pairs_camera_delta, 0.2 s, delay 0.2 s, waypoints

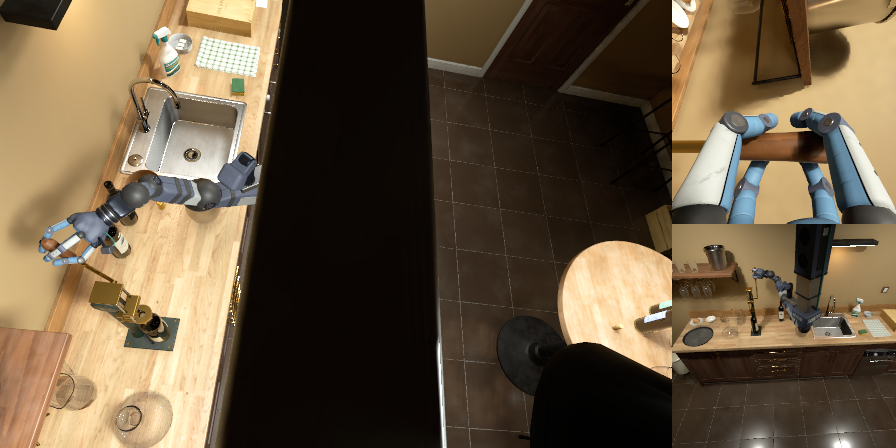R -730 79 1073, -74 63 -24, -54 -77 -35, 26, tips 0 -21 147, 21 0 147, 0 21 147, -21 0 147. Base. Camera 1793, 18 -43 -89

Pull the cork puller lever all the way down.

position x=+0 y=+0 z=+0 rotation rx=-0.6 ry=+0.0 rz=+0.7 grip=-20 thumb thumb_x=+0 thumb_y=+10 thumb_z=-4 index index_x=-15 index_y=+0 index_z=-6 middle middle_x=+0 middle_y=-14 middle_z=-6 ring ring_x=+14 ring_y=+0 ring_z=-5 | base forward=+1 left=+0 turn_left=+0.0
